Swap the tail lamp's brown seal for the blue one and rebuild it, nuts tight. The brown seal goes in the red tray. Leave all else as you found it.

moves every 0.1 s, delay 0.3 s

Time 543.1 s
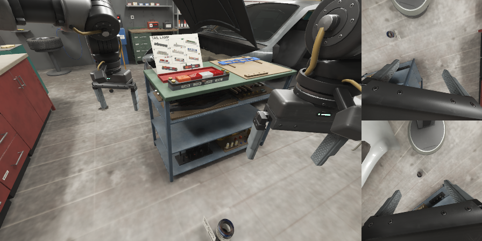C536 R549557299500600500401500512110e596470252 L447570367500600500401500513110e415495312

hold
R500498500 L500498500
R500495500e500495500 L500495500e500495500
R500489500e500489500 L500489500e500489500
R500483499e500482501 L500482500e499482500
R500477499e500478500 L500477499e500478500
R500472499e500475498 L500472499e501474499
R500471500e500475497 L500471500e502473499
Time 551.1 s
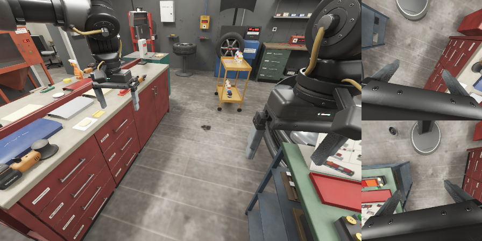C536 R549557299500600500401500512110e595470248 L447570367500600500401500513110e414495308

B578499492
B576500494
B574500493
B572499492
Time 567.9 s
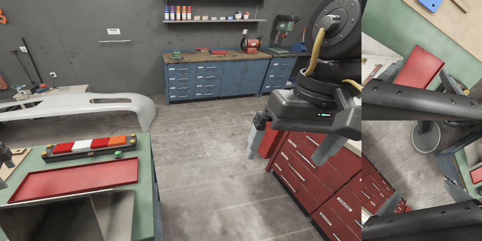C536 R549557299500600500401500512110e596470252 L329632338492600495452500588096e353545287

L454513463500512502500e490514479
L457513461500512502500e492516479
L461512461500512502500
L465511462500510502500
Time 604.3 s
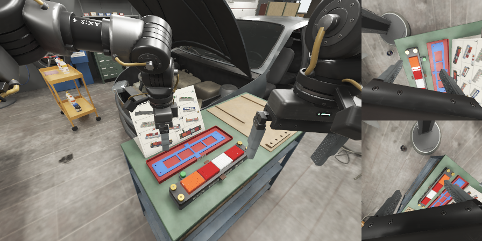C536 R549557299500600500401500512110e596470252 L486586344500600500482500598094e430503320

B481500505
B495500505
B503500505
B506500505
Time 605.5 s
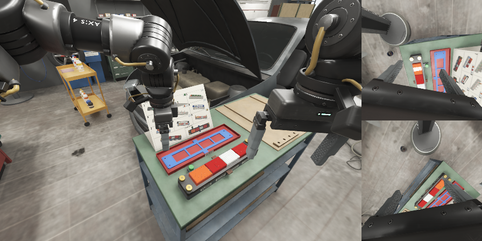C536 R549557300500600501401500512110e596470253 L487585345500600500482500598094e431503322

B503500507
hold
hold
hold
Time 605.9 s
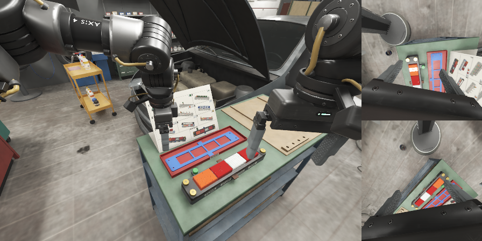C536 R549557299500600500401500512110e596470251 L486586344500600499481500598094e430503320

hold
hold
hold
hold
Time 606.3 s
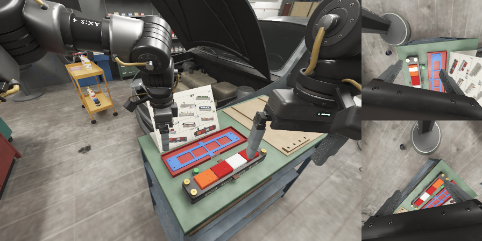C536 R549557299500600500401500512110e596470252 L486586345500600500482500598094e430503321

hold
hold
hold
hold
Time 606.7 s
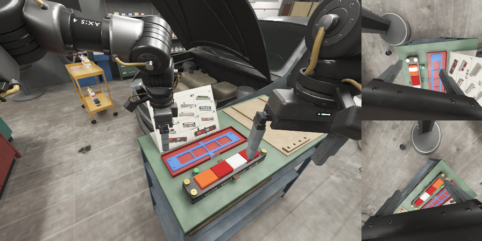C536 R549557299500600500401500512110e596470252 L487586345500600500482500598094e430503321

hold
hold
hold
hold
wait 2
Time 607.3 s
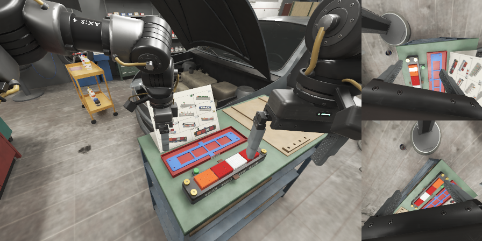C536 R549557299500600500401500512110e596470252 L487586345500600500482500598094e430503321

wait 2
B495500500
B481500500
B465500501
B455500502
B455500502
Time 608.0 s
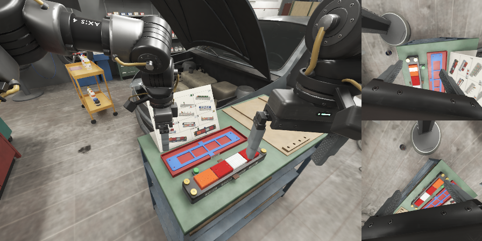C536 R549557299500600500401500512110e596470252 L486586344500600499482501598094e430503320

B463500502
B481500502
B497500508
B510500522
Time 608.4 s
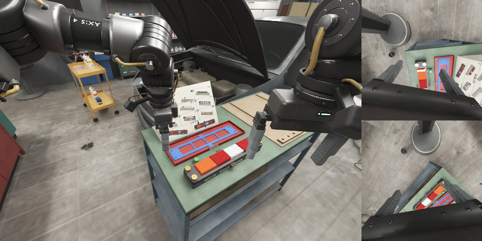C535 R549557300500600501401500512110e596470256 L487585345500600500482500598094e431503325

B517500539
R497500502 L497501501 B522501554
L495498496 B525501561
B525501563
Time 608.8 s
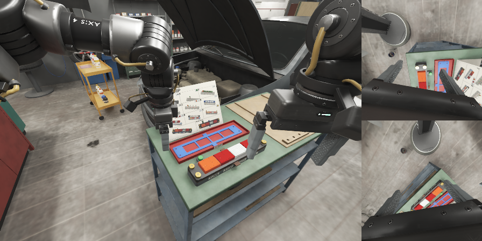C536 R549557299499600500401499512110e595470249 L486586345499600500481500598094e431503320

B522501555
B517500544
L503500500 B510500526
B506500504
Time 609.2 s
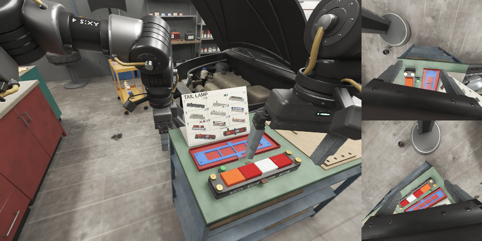C536 R548557299500600500401500512110e597470252 L486586345500600500481500598094e431503321

R502498494 L502497495 B512500482
L502498496 B522499461
R504501502 L504501503 B530498448
B533498444
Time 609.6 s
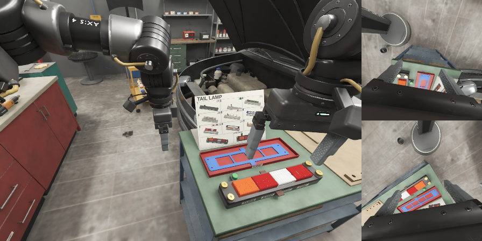C536 R548557299500600500401500512110e596470252 L486586344500600500481500598094e430503319

B529499453
B520499469
hold
R494496489 L495495489
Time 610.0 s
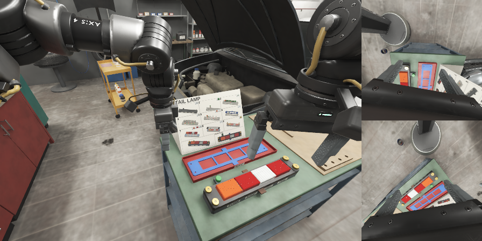C536 R549557299500600500401500512110e595470251 L487586344500600499482500598094e428503317

hold
hold
hold
hold
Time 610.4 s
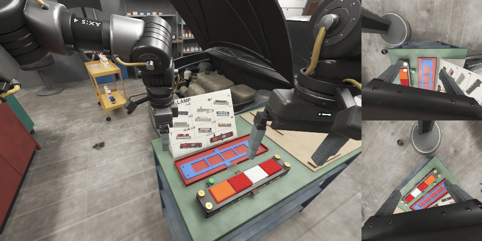C536 R549557299500600500401500512110e596470253 L486585345500600500482500598094e430503321

hold
hold
L498498496
hold
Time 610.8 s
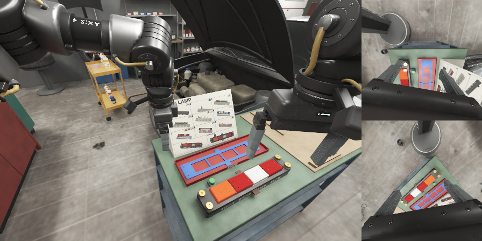C536 R548557299500600500401500512110e595470251 L486586344500600499481500598094e430503320

hold
hold
R501504502e500503500 L501504501e500503500
R500510499e500510500 L500510499e500510500
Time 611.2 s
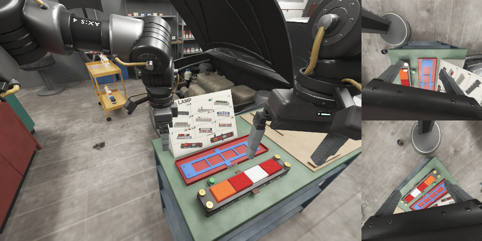C536 R549557299500600500401500512110e596470253 L487585345500600500482500598094e431503322

R499519498e500519501 L499519498e500519500
R499526499e501524502 L499526499e500526501
R500530501e501526503 L500530501e500528502
R501527502e501525502 L501528502e500526501
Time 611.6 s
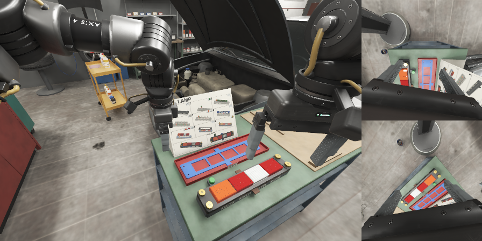C536 R548558299500600500401500512110e596469253 L486586344500600500482500598094e430502321

R501525501e500524500 L501525501e500524500
R500523499e500524499 L500523499e500524500
R499523498e500524500 L499523498e500524500
R499521499e500524498 L499521499e500523499
